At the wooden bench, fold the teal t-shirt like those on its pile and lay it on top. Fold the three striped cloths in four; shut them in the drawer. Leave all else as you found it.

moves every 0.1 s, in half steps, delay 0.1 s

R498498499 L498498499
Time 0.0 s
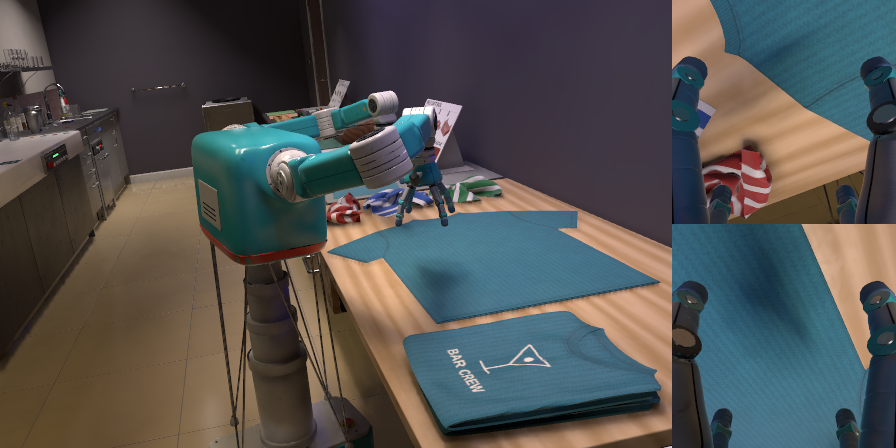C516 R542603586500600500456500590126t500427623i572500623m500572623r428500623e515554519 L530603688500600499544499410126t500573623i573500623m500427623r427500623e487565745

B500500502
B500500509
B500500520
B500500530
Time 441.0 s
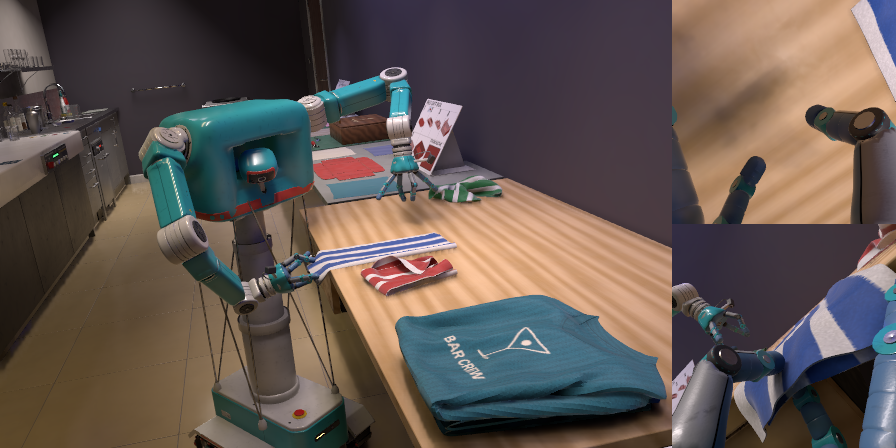C516 R472644636593469517531595505001t500491619i591500613m500505618r409500613e399604589 L544623699504598479535479409046t500530623i596500608m500471623r404500608e546542777

Rt500519486i497500502m500474479r503500502
Rt500516489i496500503m500478483r505500504
Rt500520486i497500502m500474478r505500504
Rt500520485i499500501m500473476r506500504
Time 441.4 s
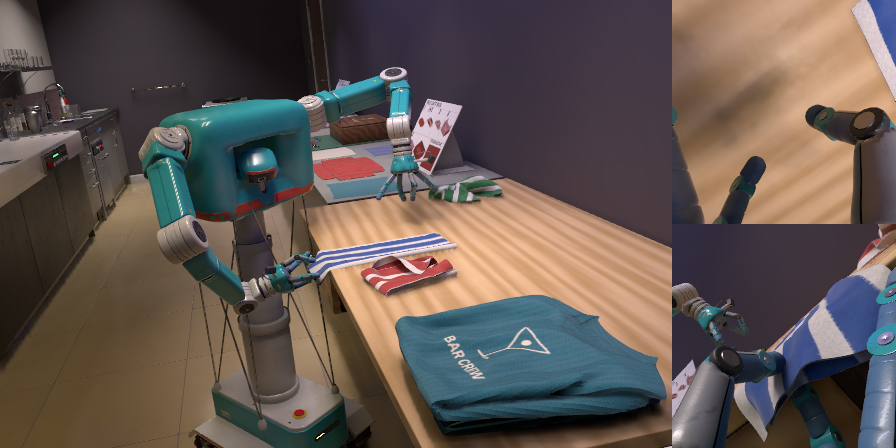C516 R472644636593468517531595505000t500492620i587500616m500504618r410500614e399604589 L544623699504598479535479409046t500530623i596500608m500471623r404500608e546542777

Rt500521483m500472474r504500503
Rt500522483i501500500
Rr503500502
Rr501500500
Ri499500501
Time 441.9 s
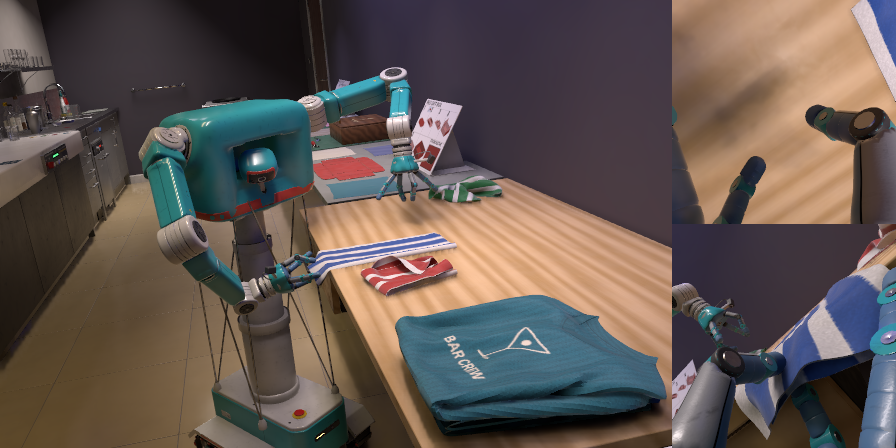C516 R472644636593468517531595505000t500493620i585500618m500504618r416500618e399604589 L544623699504598479535479409046t500530623i596500608m500471623r404500608e546542777

Ri498500501r501500500
Rr504500502
Ri499500500r506500503
Ri498500501
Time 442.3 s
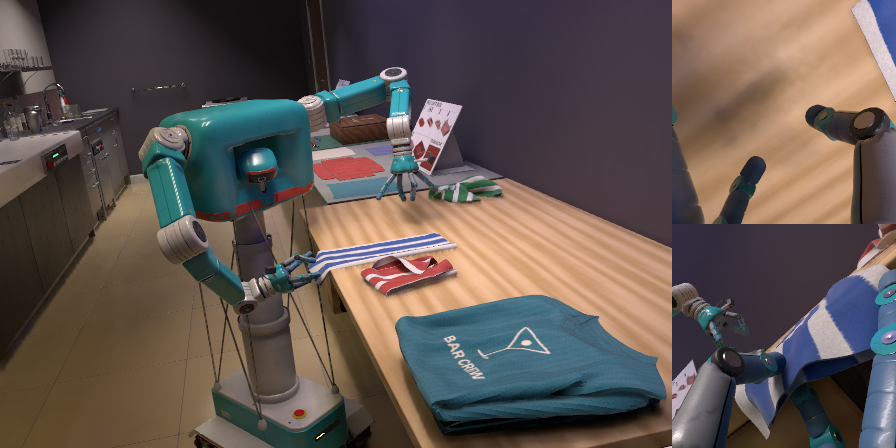C516 R472644636593468517531595505000t500493620i582500619m500504618r419500619e399604589 L544623699504598479535479409046t500530623i596500608m500471623r404500608e546542777

Ri497500502r504500502
R499498502i496500502r503500502e478510500
Ri497500501e452522502
Ri499500500e438526506 L500496500501500498500
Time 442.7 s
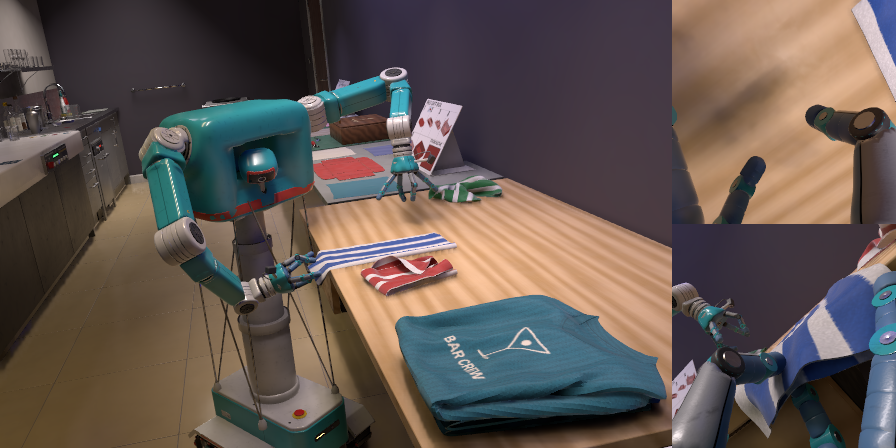C516 R472645637593469517531595505000t500493620i579500621m500504618r423500622e397605589 L544623699503598479535479409046t500530623i596500608m500471623r404500608e546542777

Ri498500501e438526510
Ri497500501r499500499e441528514
Re442528519
R499496502r499500499e445528523
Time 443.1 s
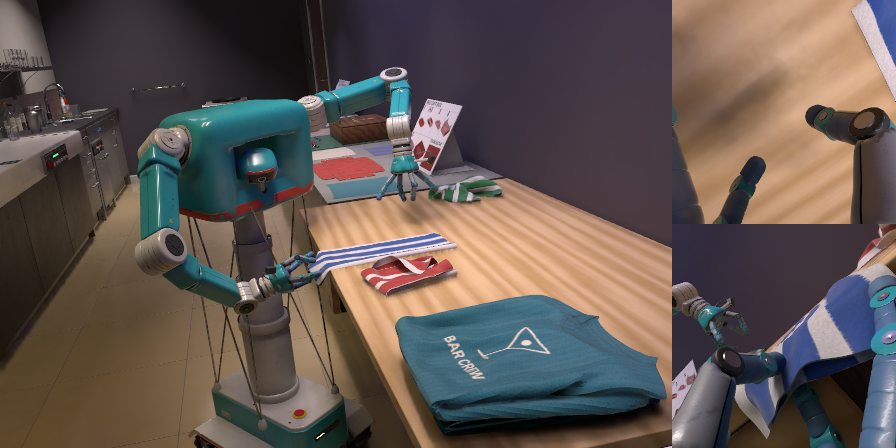C516 R472645636593469517531595505000t500493620i576500621m500504618r424500622e384611591 L544623699504598480535480408046t500530623i596500608m500471623r404500608e546542777

Rr501500500e448528527
Re451528528
R498494499498500504500e458518523
R498488499497500510500e469500504
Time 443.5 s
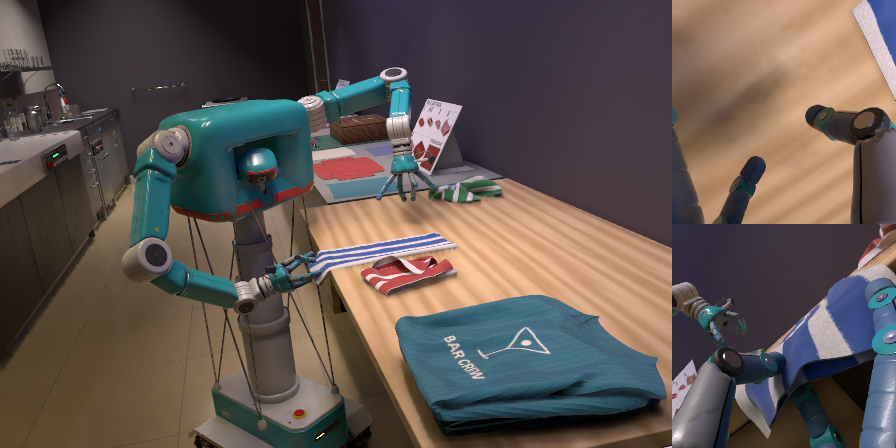C516 R472644637594469517530595505000t500493620i575500622m500504618r425500622e373617596 L544623699504598480535480408046t500530623i596500608m500471623r404500608e546543777

R500478500498500517500e474484489
R502470501497500523500e468478483
R500466500497500528500e463476485
R500466500495500531500m500471473e462480491
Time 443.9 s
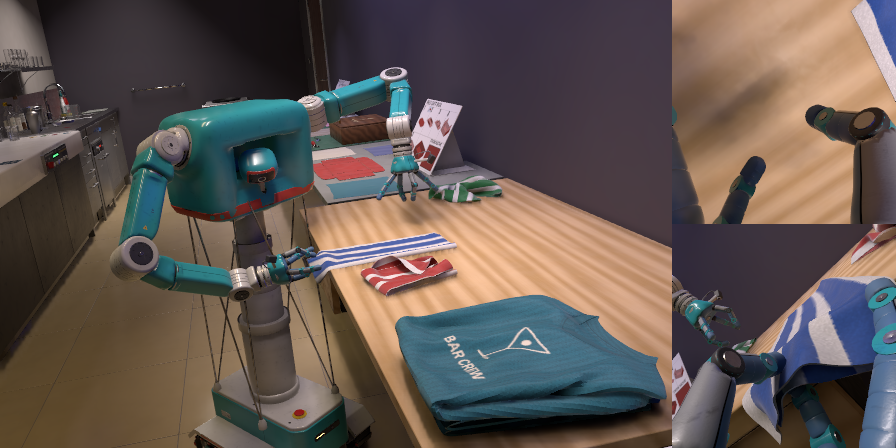C516 R472640636597483517517599503000t500493620i575500622m500504619r425500622e366615595 L544623699504598480535480408046t500530623i596500608m500471623r404500608e546542777

R503464499493500530500e466484496
R504466502494500528500
R505466503496500525500e500478478
R510464503497500528500e535452451
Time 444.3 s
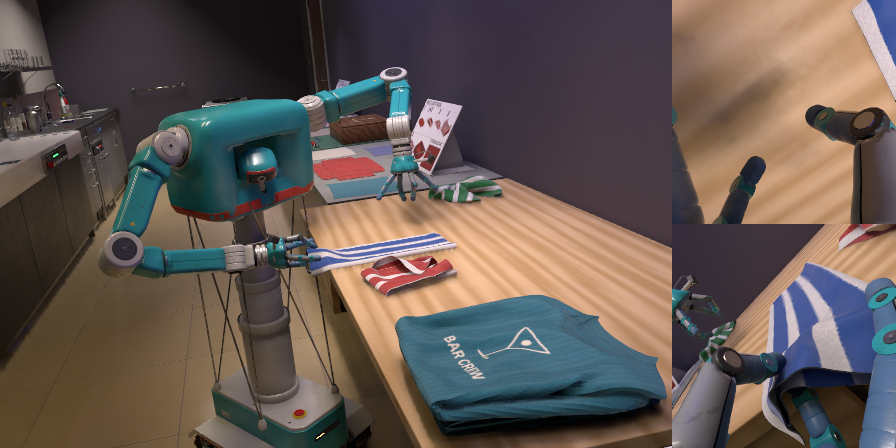C516 R473633636598505518495600499000t500493620i575500622m500504619r425500622e359611593 L544623699504598480535480408046t500530623i596500608m500471623r404500608e546542777

R514464503495500531500
R516464504494500533500
R517466502495500536500
R519464503495500536500
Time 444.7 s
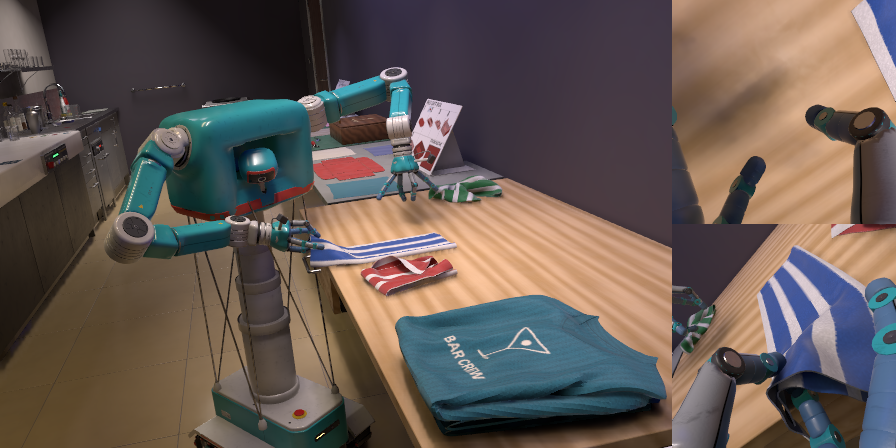C516 R475627637596524517477597495000t500493620i575500622m500504619r425500622e371597581 L544622699504598480535479408046t500530623i596500608m500471623r404500608e546542777

R520464504494500533500
R524464506494500533500
R524462506496500534500
R527460505496500534500
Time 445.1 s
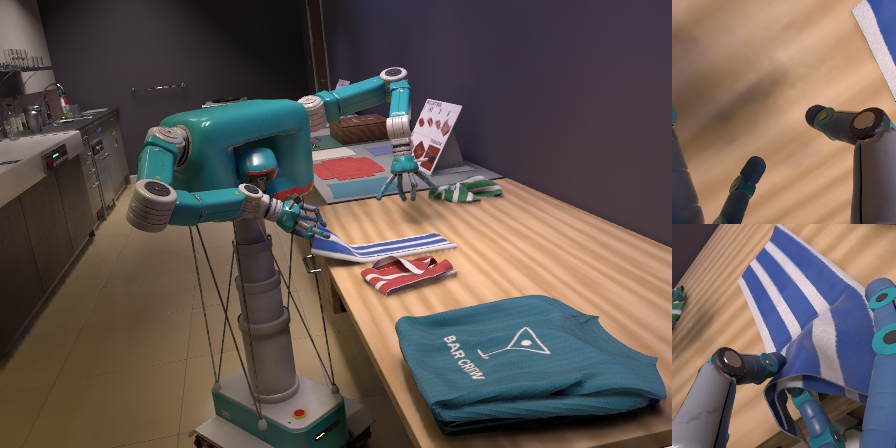C516 R480619638585550515451587490000t500493620i575500622m500504619r425500622e389578574 L544623699504598480535480408046t500530623i596500608m500471623r404500608e546542777

R529460504494500533500
R533460506494500533500
R535462507496500534500
R535466507496500534500
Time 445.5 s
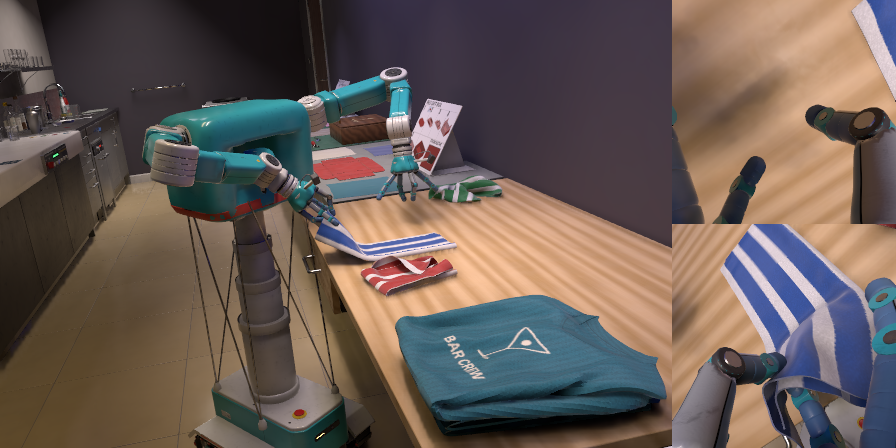C516 R486612639573568513434574487000t500493620i575500622m500504619r425500622e406556575 L544623699504598480535480408046t500530623i596500608m500471623r404500608e546542777

R537468508494500533500
R538470509494500533500
R538474509496500534500
R541478508496500534500
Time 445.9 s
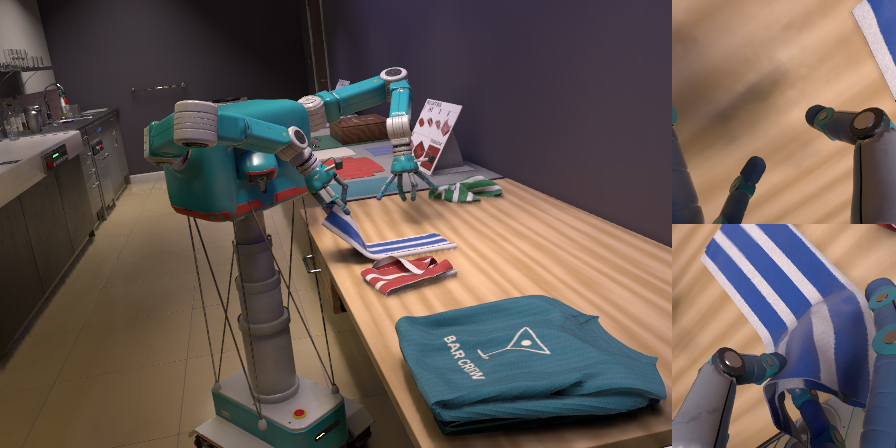C516 R495605640551585509416552484000t500493620i575500622m500504619r425500622e419538584 L544623699504598480535480408046t500530623i596500608m500471623r404500608e546542777

R545480510495500531500 L497498501
R546480511495500531500
R546482511495500531500
R545486510496500529500
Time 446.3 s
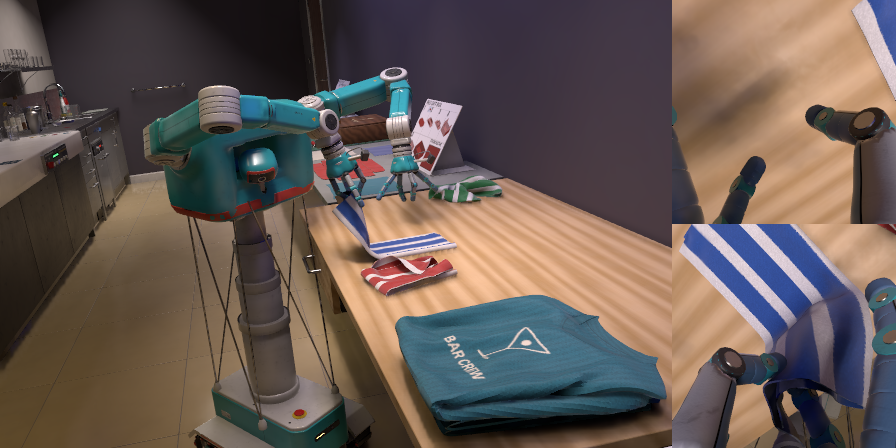C516 R505601642530595505406530482000t500493620i575500622m500504619r425500622e431532595 L544623699504598480535480408046t500530623i596500608m500471623r404500608e546542777

R542488511496500525500
R532490508497500519500
R520494504498500512500
R511496501499502506500
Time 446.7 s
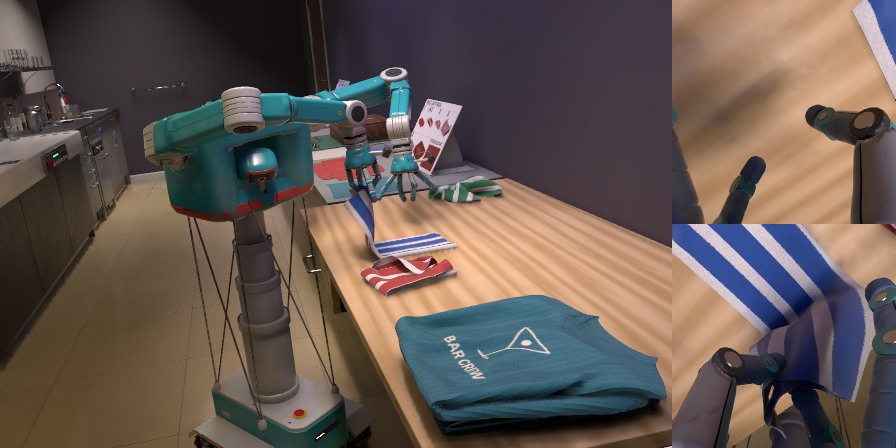C516 R513600644513599502403513482000t500493620i575500622m500504619r425500622e442535606 L544623699504598480535480408046t500530623i596500608m500471623r404500608e546542777

hold
R499496502498500499500
hold
R498498499500500500500
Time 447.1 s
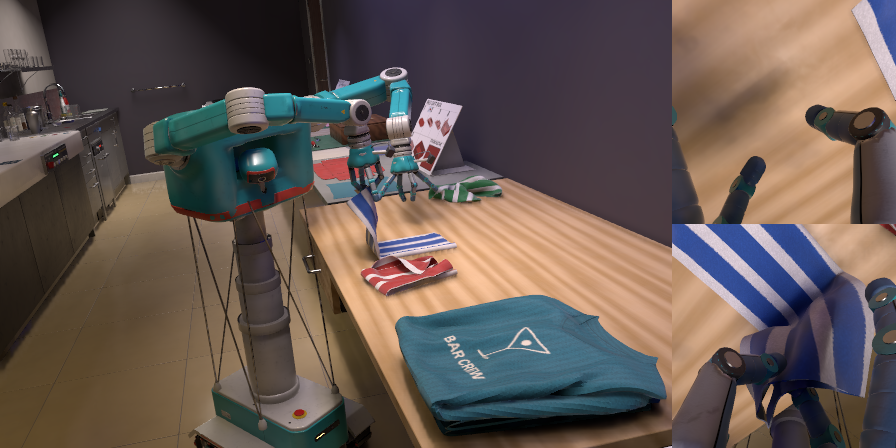C516 R513600644511599501402511482000t500493620i575500622m500504619r425500622e444536609 L544623699504598480535480408046t500530623i596500608m500471623r404500608e546542777

hold
hold
hold
hold
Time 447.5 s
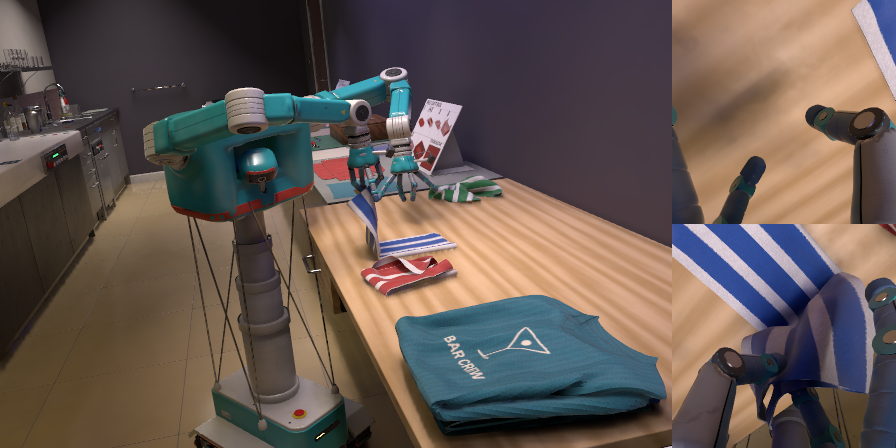C516 R513600644511599502402511482000t500493620i575500622m500504619r425500622e444536609 L544623699504598480535480408046t500530623i596500608m500471623r404500608e546542777

hold
hold
hold
hold
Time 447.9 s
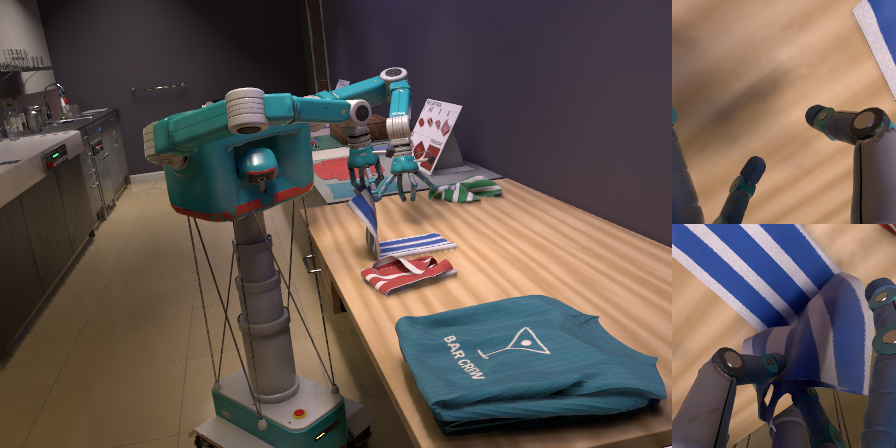C516 R513600644511599502402511482000t500493620i575500622m500504619r425500622e444536609 L544623699504598480535480408046t500530623i596500608m500471623r404500608e546542777

hold
hold
hold
R497496501 L499496502 B500500502
